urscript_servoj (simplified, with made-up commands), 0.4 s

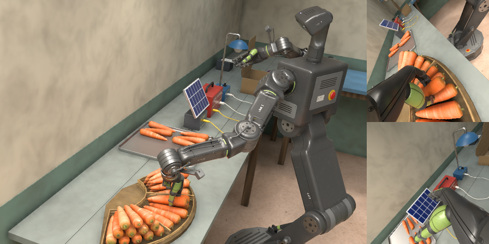R joints 82 33 -62 138 -133 91 -30, 415 10 389, 30 82 -49, 86 -45 -24, 96, tips 15 -12 123, 21 106 124, 4 106 125, -13 107 122, -28 104 102. L joints -51 56 68 43 93 -102 -131, 24 706 66, 0 10 -100, -56 82 8, 26, tips 13 -26 124, 24 -67 126, 6 -66 125, -10 -43 56, -22 -42 50. Torso joints 463. Base. Camera -881 1528 915, 67 -62 -41, -64 -76 9
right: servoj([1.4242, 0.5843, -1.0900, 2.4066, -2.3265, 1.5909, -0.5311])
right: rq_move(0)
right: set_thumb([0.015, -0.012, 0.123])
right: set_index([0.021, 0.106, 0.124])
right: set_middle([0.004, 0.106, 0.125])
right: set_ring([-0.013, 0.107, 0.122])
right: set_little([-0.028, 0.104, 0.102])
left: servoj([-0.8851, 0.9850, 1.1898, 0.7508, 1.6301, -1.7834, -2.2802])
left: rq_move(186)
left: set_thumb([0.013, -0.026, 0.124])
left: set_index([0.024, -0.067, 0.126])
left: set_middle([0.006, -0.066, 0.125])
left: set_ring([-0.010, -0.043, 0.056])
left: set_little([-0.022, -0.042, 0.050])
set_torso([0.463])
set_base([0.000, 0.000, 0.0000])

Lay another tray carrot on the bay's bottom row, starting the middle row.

right: servoj([1.4246, 0.5820, -1.0909, 2.4054, -2.3272, 1.5920, -0.5306])
left: servoj([-0.8808, 0.9861, 1.1847, 0.7468, 1.6284, -1.7803, -2.2825])
left: rq_move(173)
left: set_thumb([0.013, -0.024, 0.124])
left: set_index([0.024, -0.070, 0.126])
left: set_middle([0.006, -0.069, 0.125])
left: set_ring([-0.010, -0.042, 0.056])
left: set_little([-0.021, -0.041, 0.051])
set_base([0.000, 0.000, 0.0001])
